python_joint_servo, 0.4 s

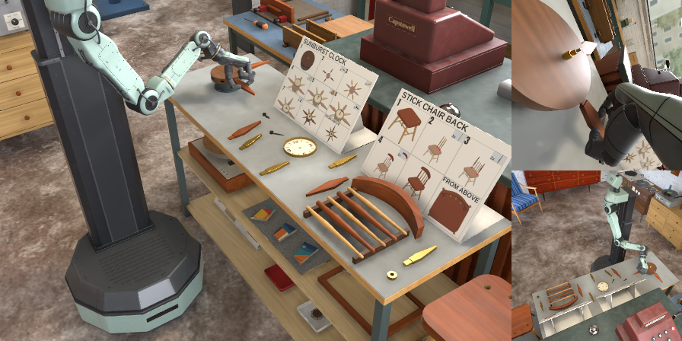R joints -110 21 94 -36 -83 3, 5 606 55, 52 3 -86, -2 100 2, 13, tips 23 34 129, 23 78 131, 8 54 75, -13 52 67. Torso joints 582. Base. Camera 1746 -335 1105, -70 39 -60, 52 85 -5
arm.servo_j([-1.920, 0.369, 1.635, -0.635, -1.446, 0.044])
arm.gripper.move(0.013)
arm.move_thumb(0.023, 0.034, 0.129)
arm.move_index(0.023, 0.078, 0.131)
arm.move_middle(0.008, 0.054, 0.075)
arm.move_ring(-0.013, 0.052, 0.067)
torso.move(0.582)
base.move(0.000, 0.000, 0.000)

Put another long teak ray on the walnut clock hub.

arm.servo_j([-1.938, 0.378, 1.622, -0.644, -1.452, 0.060])
arm.gripper.move(0.000)
arm.move_thumb(0.023, 0.039, 0.126)
arm.move_index(0.024, 0.071, 0.128)
arm.move_middle(0.008, 0.053, 0.076)
